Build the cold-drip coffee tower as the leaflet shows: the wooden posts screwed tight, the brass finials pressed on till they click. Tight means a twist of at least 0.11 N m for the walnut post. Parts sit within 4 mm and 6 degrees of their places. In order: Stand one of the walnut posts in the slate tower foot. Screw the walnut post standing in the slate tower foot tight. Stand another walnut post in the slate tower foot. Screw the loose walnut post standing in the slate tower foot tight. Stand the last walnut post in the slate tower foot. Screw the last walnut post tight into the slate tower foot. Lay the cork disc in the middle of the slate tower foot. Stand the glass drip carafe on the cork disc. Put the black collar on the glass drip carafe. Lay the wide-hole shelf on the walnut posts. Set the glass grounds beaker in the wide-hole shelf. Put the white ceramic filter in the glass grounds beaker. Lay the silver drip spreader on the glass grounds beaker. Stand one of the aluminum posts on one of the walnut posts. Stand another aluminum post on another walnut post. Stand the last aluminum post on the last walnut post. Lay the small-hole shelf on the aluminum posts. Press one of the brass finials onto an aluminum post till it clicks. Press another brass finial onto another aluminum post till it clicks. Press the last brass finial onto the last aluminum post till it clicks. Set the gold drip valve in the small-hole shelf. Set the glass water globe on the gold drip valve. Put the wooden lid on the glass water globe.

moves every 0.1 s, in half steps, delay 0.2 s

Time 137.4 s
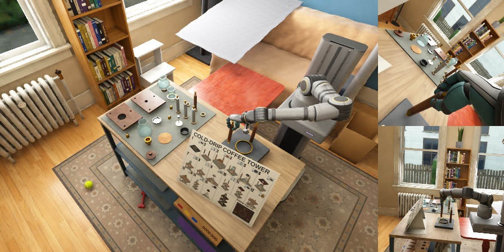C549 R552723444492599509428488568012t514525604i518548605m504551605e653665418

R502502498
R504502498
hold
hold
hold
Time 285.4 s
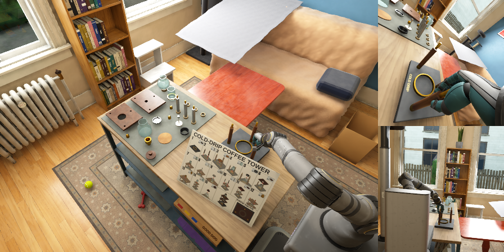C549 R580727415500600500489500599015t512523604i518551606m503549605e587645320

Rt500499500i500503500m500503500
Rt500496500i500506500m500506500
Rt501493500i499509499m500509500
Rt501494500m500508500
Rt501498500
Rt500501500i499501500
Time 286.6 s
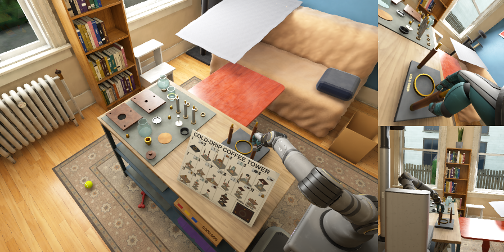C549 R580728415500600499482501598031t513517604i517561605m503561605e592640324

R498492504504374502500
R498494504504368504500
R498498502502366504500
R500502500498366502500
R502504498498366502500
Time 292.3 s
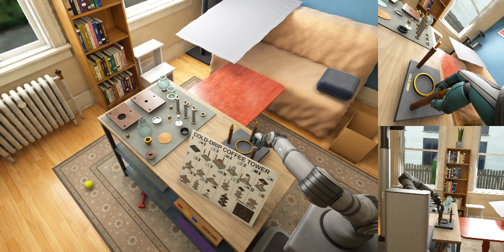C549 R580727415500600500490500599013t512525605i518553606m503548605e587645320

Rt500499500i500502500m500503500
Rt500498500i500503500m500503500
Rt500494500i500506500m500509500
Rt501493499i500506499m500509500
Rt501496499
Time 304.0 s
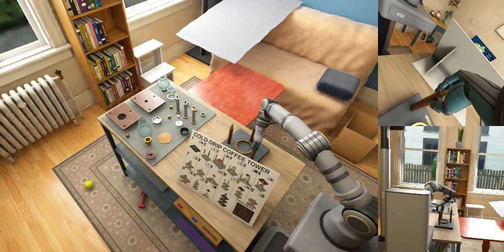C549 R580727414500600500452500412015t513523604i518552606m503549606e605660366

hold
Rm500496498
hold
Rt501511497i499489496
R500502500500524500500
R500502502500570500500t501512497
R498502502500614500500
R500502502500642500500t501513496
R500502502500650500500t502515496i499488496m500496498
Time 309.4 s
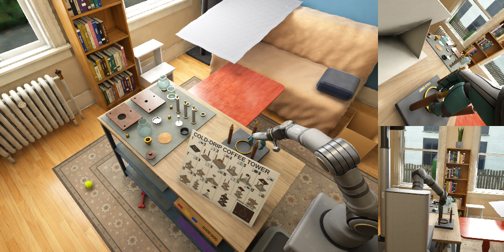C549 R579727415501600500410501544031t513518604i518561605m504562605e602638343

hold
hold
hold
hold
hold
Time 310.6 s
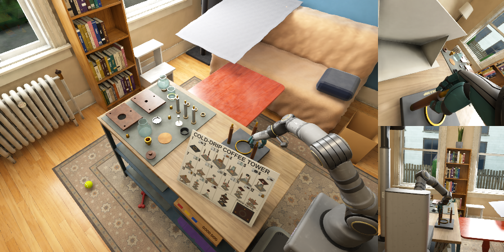C549 R580727415500600499403500523019t513523604i518554605m503554605e603639346

R500502502500590500500t500499500i500499500m500495500
R500502500500628500500i500501500m500495500
R502504498500642498500t500502500i500499500m500499500e483474407
R504506498500640498500t501510498i500494499m500499499e457500404
R504506500500630498500t501515496i499490497m500496497e407554391
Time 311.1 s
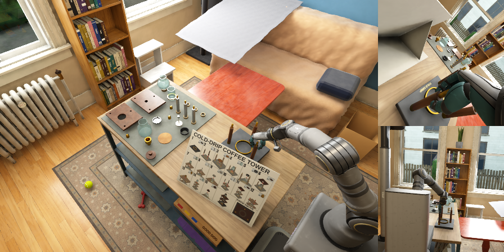C549 R580727415500600499430501571016t512522605i518553606m503550606e602635336

R502500502504606500500t502517494i499487495m501493496e391590392
R500498502506570500500t503515495
Rm501493497
hold
R502498502t506515495
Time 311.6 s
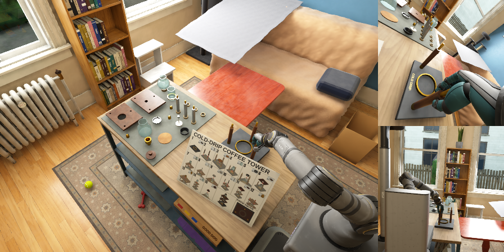C549 R580728415500600499488501599012t509526604i518551605m504551605e587646320

hold
hold
Rt507515495
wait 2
R502498502
hold
Rt507516495
R502498500
R502498500
hold
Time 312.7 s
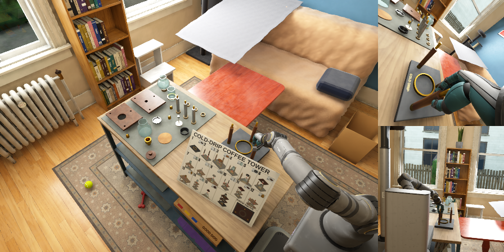C549 R580727415500600500489500599012t512525604i518551605m504549605e586647319

Rt505513496i499491497m500496499
Rt502505499i500496499m500499500
Rt500499500i500501500m500501500
Ri500501500
Rt500498500i500502500m500502500
Rt500498500i500502500m500502500
R502502502t500495500i500505500m500506500
Rt500493500i499508500m500511500
Rt501495500m500509500
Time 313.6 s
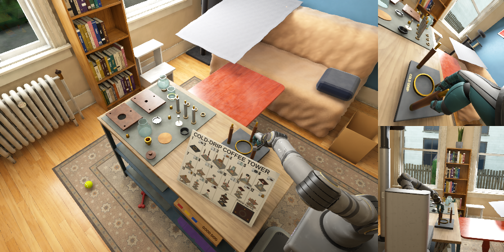C549 R580727415500600500489500599020t512522605i519555606m504553605e586647319

hold
hold
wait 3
R502502500500500502500
R506506500497500522500
R510510501494498546500e567430560
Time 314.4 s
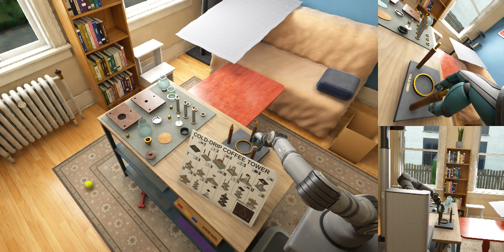C549 R580727415500600500489500599033t513517605i518562606m504562605e586647319

R516514503491498568500e572432576
R518512505490498578500e554464577
R514510505492498582500e530496576
R512510507494498582500
R512512507494500582500
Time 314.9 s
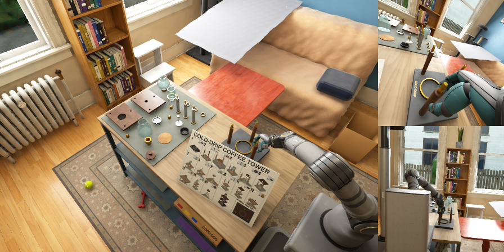C549 R581729414461592493488502599033t513517605i518562606m504562605e596638332

R512514505492500584500
R508514502490498584500
R506514502490498584500e523564603
R504516502490498584500e527574600
R504516500490498580500e529578592
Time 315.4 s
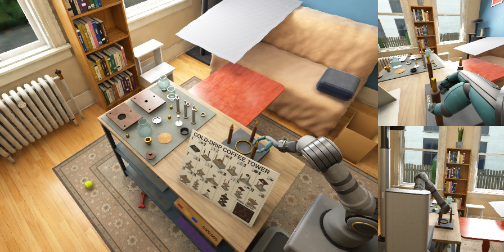C549 R581729415418557489487500599033t513517605i518562606m504562605e599647351

R502514500491498560500
R502508500494498536500
hold
hold
hold
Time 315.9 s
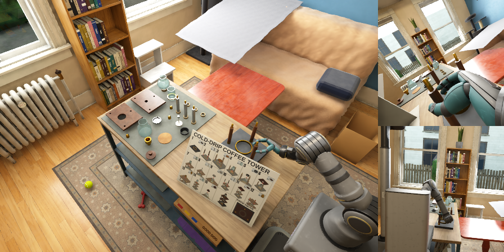C549 R581730415404522486486500599033t513517605i518562606m504562605e603658363

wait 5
R500504500
R498506500
hold
hold
hold
hold
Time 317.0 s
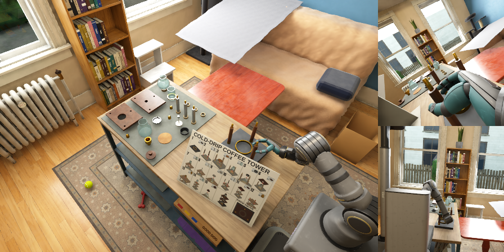C549 R581730415403522486486500599033t513517605i518562606m504562605e603658364

R502504500t500506500i500494500m500494500
hold
Ri500493500
R502502500t500505500i500493500m500494500
Rt500504500i500493500m500494500
Rt500504500i500493500m500494500
Rt500506499i500494498m500497499
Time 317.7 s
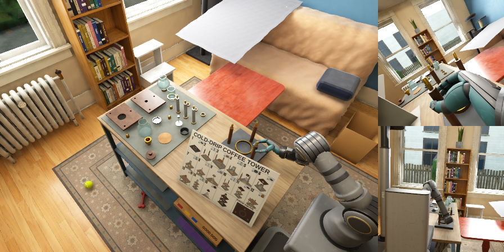C549 R581731415403522486486500599018t513523605i518554606m504554606e603659364

R500502498500502500500t502520493i499485494m500493496
R500502496500516500500t504532485i499478489m500489494
R500502494500530500500t505535482i499476488m501488494
R500502492500542500500t505535482i499474487m501486494
R502504492500546500500
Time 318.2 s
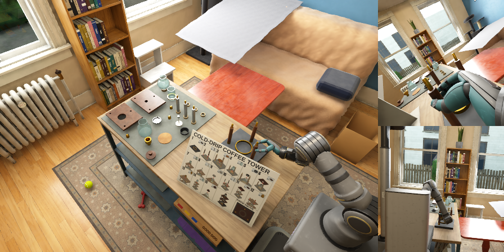C549 R581730415403522492492500600014t512526604i515552606m503553605e603657363

R502502492500548500500
R502502492500546500500m500485493e486470465
R502502494500534500500
R502502496500520500500
hold
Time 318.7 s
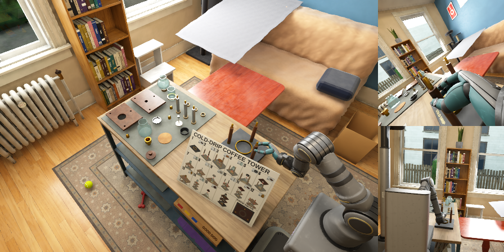C549 R581731414405522521522500598013t512527604i519552606m503553606e600652357

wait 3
R502502500500500500500
hold
hold
Rt505532483i497472486m501484492
Rt503521492i498483493m501490496
Rt500504499i500497499m500498499
Rt500499500i500501500m499501500
Rt500499500i501501500m499501500
Rt500498500i500501500m500502500
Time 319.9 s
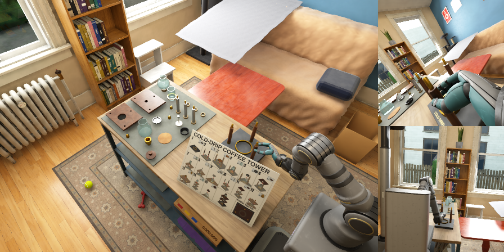C549 R581731414406522524525500597015t512526604i518554606m504555607e600651356

Rt500498500i500502500
Rt500493500i499507499m500506499
Rt501491500i499509499m500507499
Rt501494500i499506499m500505499
hold
Ri500499500
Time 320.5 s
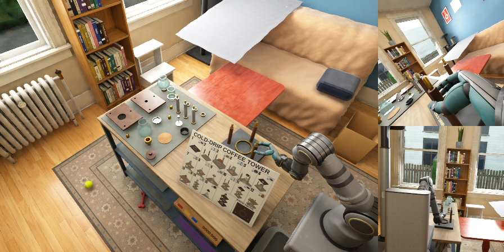C549 R581731414406522524525500597031t512518604i518562606m503562606e600651356

Ri500499500
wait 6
Rt500497501i500502500m500502500
R502502500
R504502500t500498500i500502500
hold
R510502499
R524498495
R541490488502498500500
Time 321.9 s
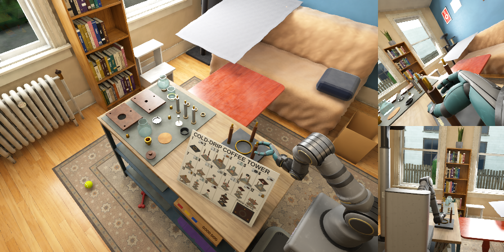C549 R581730414406522524525500597038t513514604i518564606m503564606e600651357

R553478483506492496500
R549468478510486493500
R529460479517476489500
R507454480523468485500
R491452484525462483500
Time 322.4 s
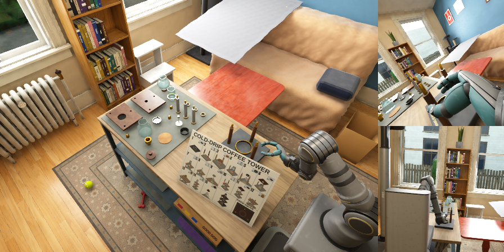C549 R590726411405524520519495598038t513514604i518564606m503565606e603649357

R485450483527460481500e499474474
R485450483527460481500e497474472
R483448483527460481500
R483450483527462483500
R483450483527462483500
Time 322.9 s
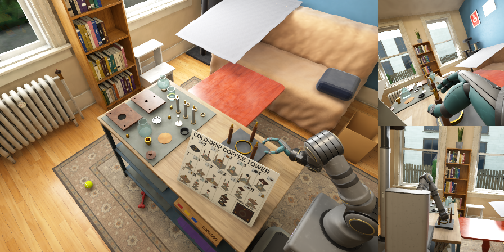C549 R587716406406534500491477597038t513514604i518564606m503565606e603644353

R483450483527462483500
R483450483527460481500
R483450483527460481500
R483448483527460481500e504474464
R481448483527462481500
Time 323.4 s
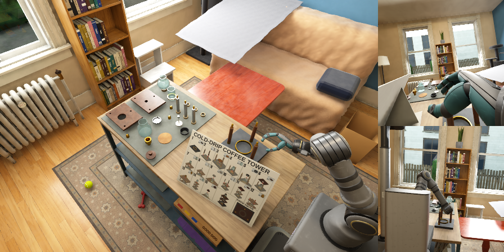C549 R584706402413547484463462585038t513514604i518564606m503565606e604639347

R481448483527462481500
R481450483527462483500
R483450483527460483500
R483450481527460483500
R481448481527460481500
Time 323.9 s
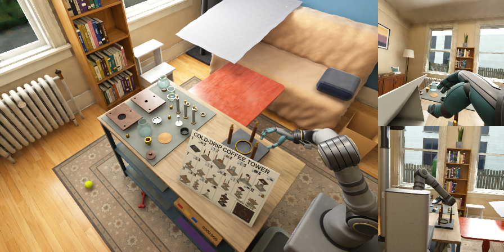C549 R581696398426562472438455564038t513514604i518564606m503565606e605635341

R481448481527462481500e506482466
R481448481527462481500e508482468
R481450481527462481500e518478471
R479450479527460481500e527474471
R481450479527462481500
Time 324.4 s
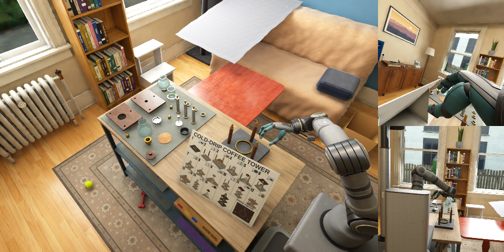C549 R578685394443576468418454536038t513514604i518564606m503565606e607631335

R481450479525462481500
R481450481525462483500
R479450481525460483500
R479450479527460483500
R483456481525466483500e513490485
